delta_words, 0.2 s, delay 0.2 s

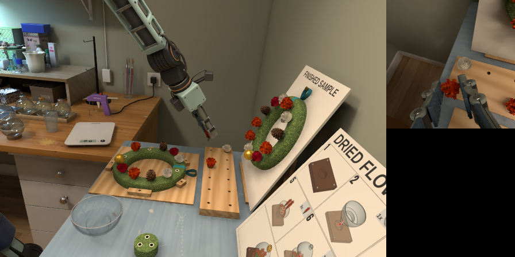R 74 333 770, 51 82 27, 47 0 -88, 28. Camera 410, 3 40 92, 100 -7 0

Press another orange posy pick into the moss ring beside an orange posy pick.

R left 78 up 27 near 13 tipleft 1 close 11
